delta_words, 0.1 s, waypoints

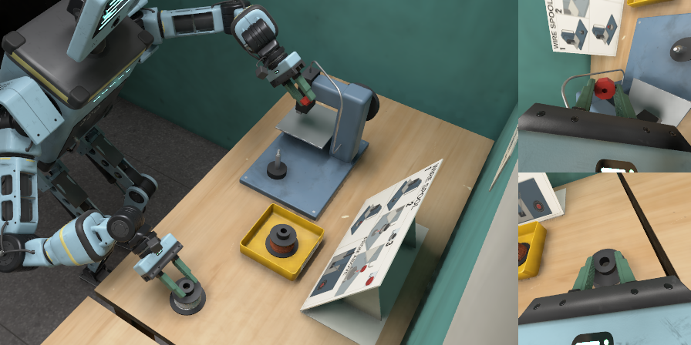R -128 1103 635, 69 57 -46, -55 0 -83, 35. L 166 891 1096, 65 63 -43, -46 77 43, 34. Base. Camera 1164, 3 74 68, 100 -4 0

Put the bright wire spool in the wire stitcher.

R right 14 up 20 away 23 tipaway 0 close 35 L right 0 close 34 B500500500
